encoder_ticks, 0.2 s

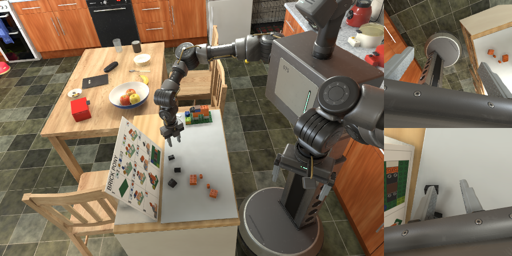R joints 82 34 -108 82 -67 -3 34, 555 -299 85, 0 1 -100, -97 -25 0, 41. L joints 153 51 -121 135 -80 41 -154, 351 339 462, 0 0 -100, 64 -77 0, 110. Torso joints 880. Base. Camera 701 633 1078, -19 -70 -69, -94 33 -8
2984,2435,824,2982,1284,2013,2432,41,3793,2631,676,3580,1137,2519,297,110,880,0,0,2048

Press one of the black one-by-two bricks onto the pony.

2962,2363,837,2873,1282,2023,2493,41,3793,2631,676,3580,1137,2520,297,110,880,0,0,2048
